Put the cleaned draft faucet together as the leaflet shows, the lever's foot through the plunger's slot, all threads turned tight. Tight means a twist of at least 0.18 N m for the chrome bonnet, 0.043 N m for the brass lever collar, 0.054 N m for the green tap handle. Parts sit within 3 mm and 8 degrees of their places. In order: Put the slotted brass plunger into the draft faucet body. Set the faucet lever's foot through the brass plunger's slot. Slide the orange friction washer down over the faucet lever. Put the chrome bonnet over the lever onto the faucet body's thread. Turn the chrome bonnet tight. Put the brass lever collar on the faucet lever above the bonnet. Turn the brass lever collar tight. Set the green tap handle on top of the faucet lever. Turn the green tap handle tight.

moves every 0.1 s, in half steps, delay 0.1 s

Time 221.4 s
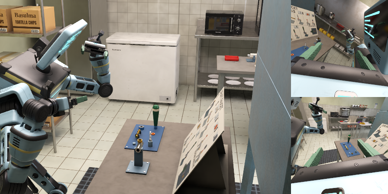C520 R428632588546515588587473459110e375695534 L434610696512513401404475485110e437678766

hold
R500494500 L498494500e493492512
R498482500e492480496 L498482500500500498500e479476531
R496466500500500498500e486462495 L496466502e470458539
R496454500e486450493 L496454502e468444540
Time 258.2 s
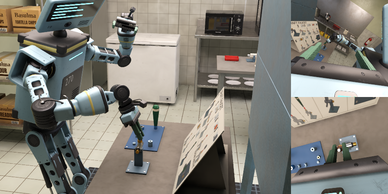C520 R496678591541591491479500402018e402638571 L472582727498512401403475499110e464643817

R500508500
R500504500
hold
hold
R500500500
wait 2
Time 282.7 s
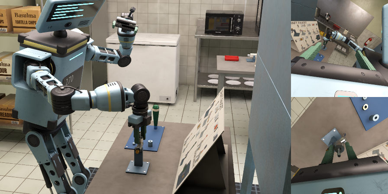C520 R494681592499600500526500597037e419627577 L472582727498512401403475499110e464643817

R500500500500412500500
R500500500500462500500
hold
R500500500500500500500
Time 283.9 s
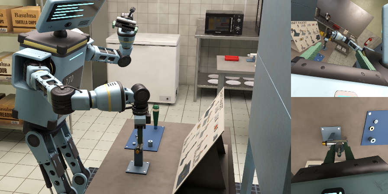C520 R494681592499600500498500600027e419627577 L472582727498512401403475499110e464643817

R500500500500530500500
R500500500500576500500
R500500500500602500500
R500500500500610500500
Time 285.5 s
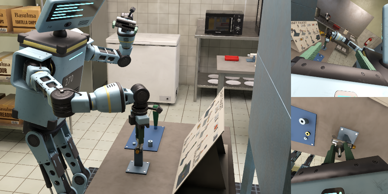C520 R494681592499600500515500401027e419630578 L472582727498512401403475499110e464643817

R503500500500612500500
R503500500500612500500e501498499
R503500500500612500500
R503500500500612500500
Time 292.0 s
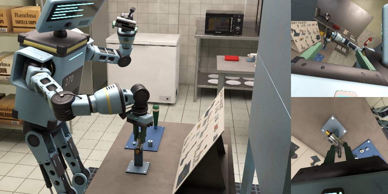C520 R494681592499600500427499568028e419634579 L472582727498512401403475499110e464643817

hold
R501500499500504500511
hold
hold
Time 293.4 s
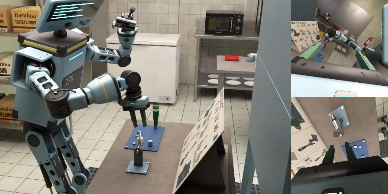C520 R495669605523597492405524518034e415631575 L472582727498512401403475499110e464643817

R494564579476396509500
R490572572481398523500
R488574563489404532500
R488574552496422534500
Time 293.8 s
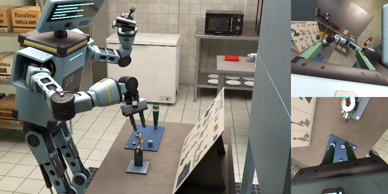C520 R493685623515599496424509436034e422635581 L472582727498512401403475499110e464643817

R490572539500444530500
R492558524502468520500
R495540513503488509500
R498522504
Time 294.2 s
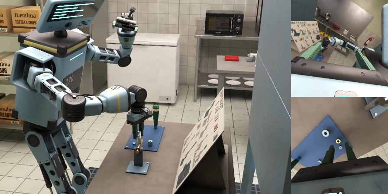C520 R492697629500600500444500417034e427640587 L472582727498512401403475499110e464643817

hold
hold
hold
hold
R504518502500490500500
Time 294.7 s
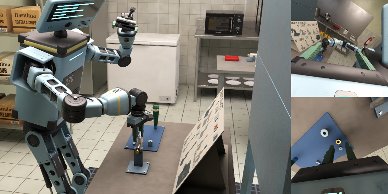C520 R492699629500600500444500417034e427640587 L472582727498512401403475499110e464643817

R507536502500482500500
R507540502
R504532499
R500520500
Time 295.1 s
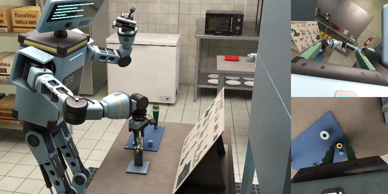C520 R493706630500600500451500413034e428643589 L472582727498512401403475499110e464643817

hold
hold
hold
R500500500500498500466
hold
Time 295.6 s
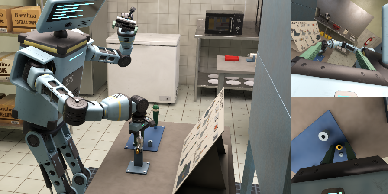C520 R493707630500600500451500413031e428644589 L472582727498512401403475499110e464643817

R500500500500500500500
hold
hold
hold
R500476494500494500500
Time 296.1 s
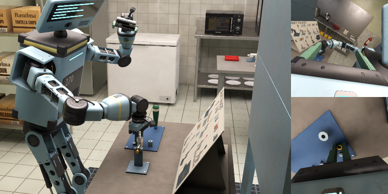C520 R493707630500600500451500413016e428644589 L472582727498512401403475499110e464643817

R501452486500482500500
R501442475500450500500
R501444466499418501500
R503450468497402500500e495460483
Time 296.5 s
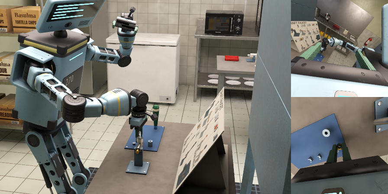C520 R493696625500600500486500401016e427637585 L472582727498512401403475499110e464643817

R503458470500398500500
R501460472500398500500
R503460470500400500500
R503462470497398500500
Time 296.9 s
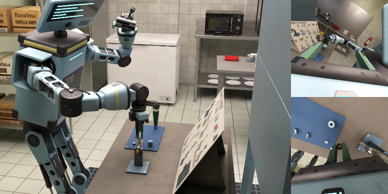C520 R493687618500600500558500419016e425631582 L472582727498512401403475499110e464643817

R503462470497396500500
R501462469497396500500
R501462469500398500500
R503464470500398500500
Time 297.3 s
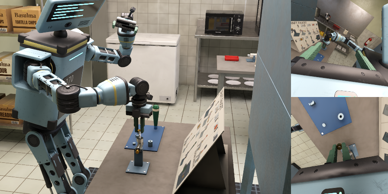C520 R493678612500600500599500484016e423626580 L472582727498512401403475499110e464643817

R503464468499398501500
R503464468497398500500
R503464468499396499500
R501464466499396501500
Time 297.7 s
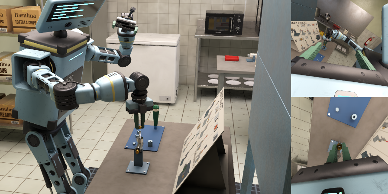C520 R494670604500600500582500558016e421622578 L472582727498512401403475499110e464643817

R501466463499400501500e492476494
R503468456499408499500
R503472451499420499500
R501496460499450501500
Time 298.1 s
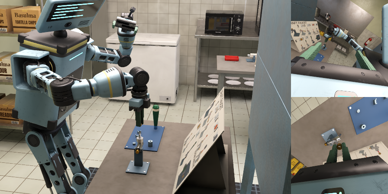C520 R494663595501600500527500596016e420618577 L472582727498512401403475499110e464643817

R502518473499478501500
R502520487
R500506497499498499500
hold
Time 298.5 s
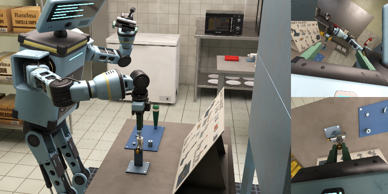C520 R494666591500600500517500599016e419619577 L472582727498512401403475499110e464643817

hold
hold
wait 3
R500504500501500501500
R501508501
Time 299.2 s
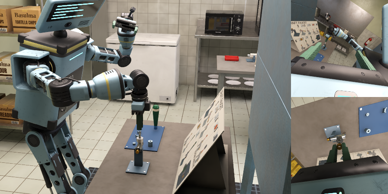C520 R494666592500600500517500599016e419619577 L472582727498512401403475499110e464643817

R501512501
R500512500
R500512500501500501500
R500510500
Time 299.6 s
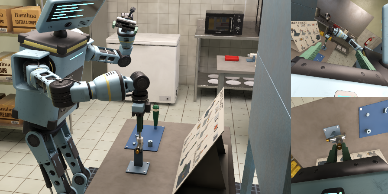C520 R494668592500600500517500599016e419620577 L472582727498512401403475499110e464643817

R500512500
R500512500
R500512500
R500510500
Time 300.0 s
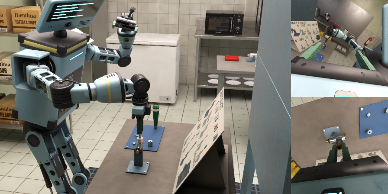C520 R495671592499600501517499599016e419621577 L472582727498512401403475499110e464643817

R500510500
R500512500
R500512500
R500512500
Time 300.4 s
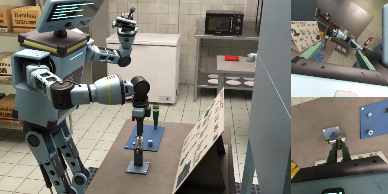C520 R494674592499600501517499599016e419622577 L472582727498512401403475499110e464643817

R500510500
R500508500
hold
hold
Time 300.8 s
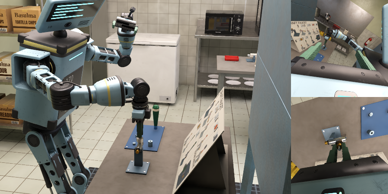C520 R494675592499600500517500599016e419622577 L472582727498512401403475499110e464643817

R501506501500546500500
R501506501500594500500
R501506501500612500500
R501506501501614499500
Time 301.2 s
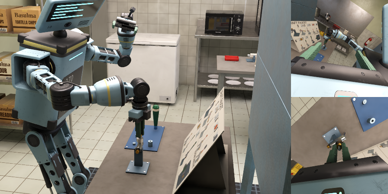C520 R494675592499600500566501575016e419623577 L472582727498512401403475499110e464643817

R501506501501614499500
R501506501501614499500
R503506503501614499500e500498500
R503506503501614499500
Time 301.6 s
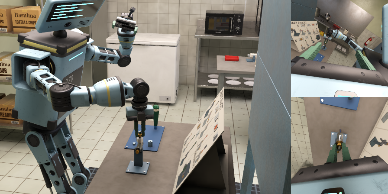C520 R494675591499600499599501489016e419623577 L472582727498512401403475499110e464643817

R503506503501614499500
R503506503501614499500
R504506502501614499500
R504506502501616499500
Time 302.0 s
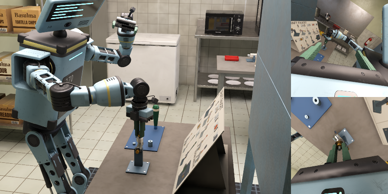C520 R494675592499600499565500424016e419624577 L472582727498512401403475499110e464643817

R504506502500614497500
R504506502499614499500
R506506500500614500500
R506506500501614499500
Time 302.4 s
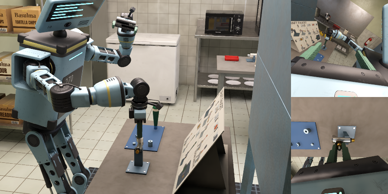C520 R494675592498600499485499401016e420625577 L472582727498512401403475499110e464643817

R506506500500614497500
R506506500499614499500e501500501
R506506500500616500500
R504506499500614500500
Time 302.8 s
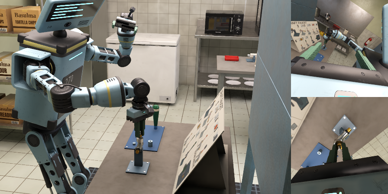C520 R494675592498600500415498447016e420625578 L472582727498512401403475499110e464643817

R504506499499614499500
R504506499499616499500
R504506499500614500500
R504506499500614500500
